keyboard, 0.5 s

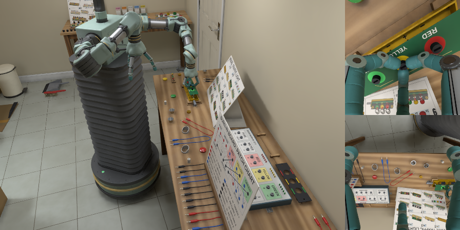R -194 615 1246, 0 100 0, 36 0 93, 142, tips 0 -82 147, 71 41 147, -71 41 147. L 85 951 1652, 0 100 6, -13 -6 99, 10, tips 0 14 132, 11 -5 131, -11 -4 132. Base. Camera 1016, -2 58 81, 100 4 0

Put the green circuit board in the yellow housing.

L> a1 w3 x10 thumb 0 -1 -1 index 1 -1 1 middle -1 -1 1
